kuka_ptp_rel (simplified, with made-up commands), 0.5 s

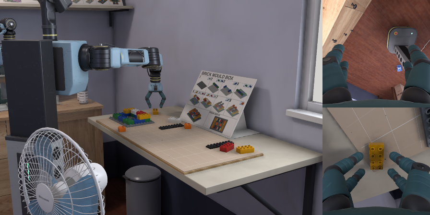R joints 88 36 -105 57 -83 75 90, 596 -296 63, 0 0 -100, -35 93 0, 46, tips 19 -31 131, 19 32 131, -19 31 131, -19 -31 131. L joints 92 105 -62 125 -72 114 -66, 286 420 298, 0 0 -100, 0 -100 0, 112, tips 19 66 131, 19 -66 131, -19 -66 131, -19 66 131. Torso joints 735. Base. Camera -1366 -996 510, 92 31 -22, 32 -95 -1

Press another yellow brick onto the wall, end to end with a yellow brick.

R: PTP_REL {A1 -2.43, A2 -1.34, A3 -0.09, A4 -2.34, A5 -0.23, A6 -2.05, A7 -0.82}
R: GRIP(28.3)
R: SET_thumb({thumb_x 0.0, thumb_y 7.4, thumb_z 0.1})
R: SET_index({index_x 0.0, index_y -8.1, index_z 0.1})
R: SET_middle({middle_x 0.0, middle_y -6.3, middle_z 0.1})
R: SET_ring({ring_x 0.0, ring_y 7.5, ring_z 0.1})
L: PTP_REL {A1 0.02, A2 0.09, A3 0.01, A4 0.06, A5 0.03, A6 -0.01, A7 -0.03}
